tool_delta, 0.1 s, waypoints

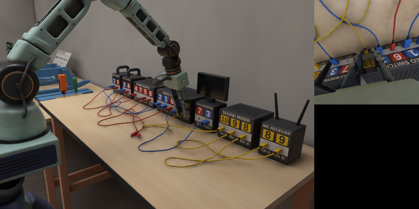R 110 352 1035, 24 95 18, -60 0 80, 34. Base. Camera 415, 0 30 95, 100 0 0

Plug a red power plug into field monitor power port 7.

R500500500500499500500 B500500500
